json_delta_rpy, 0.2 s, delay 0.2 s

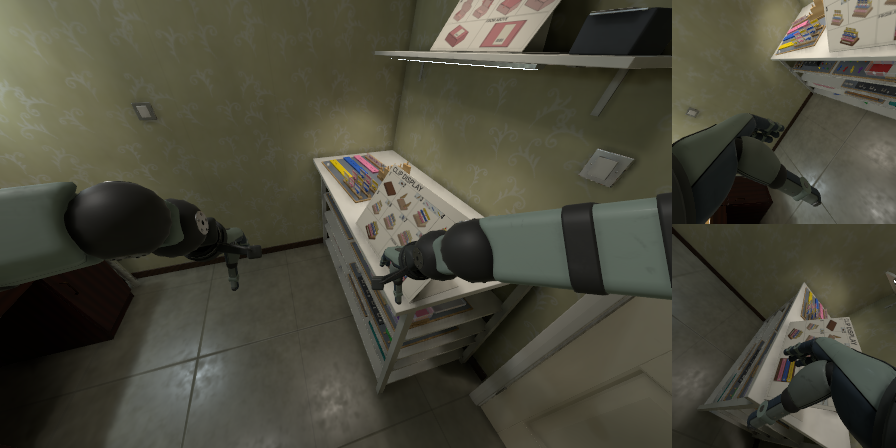R 438 -165 217, 0 0 -100, 100 0 0, 81, tips 13 -10 103, 18 89 104, 3 90 105, -11 90 102. L 467 149 274, 0 0 -100, -100 0 0, 81, tips 13 10 103, 18 -89 104, 3 -89 105, -11 -90 102. Base. Head -7 38. Camera 140 -6 620, 78 -9 -62, -12 -99 0

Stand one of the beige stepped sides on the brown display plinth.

{"right": {"position": {"x": 1.1, "y": 0.4, "z": -0.4}}, "left": {"position": {"x": 1.1, "y": 0.4, "z": -0.6}}, "base": {"forward": 11.9, "left": 7.5, "turn_left": -0.6}}
